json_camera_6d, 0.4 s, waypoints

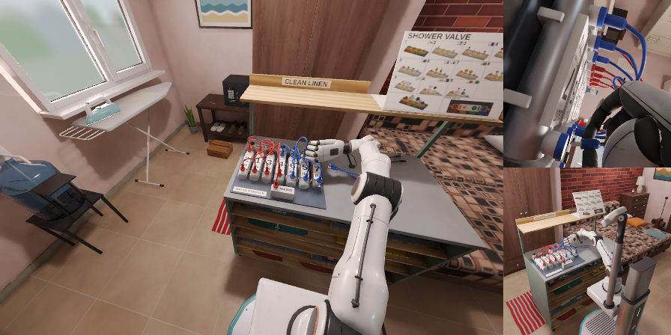R 290 -89 932, -58 -22 78, -79 36 -49, 0, tips 19 54 153, 28 79 157, 9 64 89, -14 61 79, -32 59 72. Base. Head 14 43. Camera 1541, 0 -73 -69
{"arm": {"position": [0.290, -0.089, 0.932], "rotation": [0.174, 0.907, 0.384, -0.792, 0.361, -0.492], "gripper": 0.000, "thumb": [0.019, 0.054, 0.153], "index": [0.028, 0.079, 0.157], "middle": [0.009, 0.064, 0.089], "ring": [-0.014, 0.061, 0.079], "little": [-0.032, 0.059, 0.072]}, "base": [0.000, 0.000, 0.000], "head": [0.236, 0.757]}

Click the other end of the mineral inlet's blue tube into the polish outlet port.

{"arm": {"position": [0.289, -0.089, 0.935], "rotation": [0.220, 0.918, 0.330, -0.792, 0.365, -0.490], "gripper": 0.000, "thumb": [0.026, 0.066, 0.148], "index": [0.028, 0.065, 0.150], "middle": [0.009, 0.064, 0.088], "ring": [-0.014, 0.062, 0.079], "little": [-0.031, 0.059, 0.072]}, "base": [0.000, 0.000, 0.000], "head": [0.236, 0.757]}
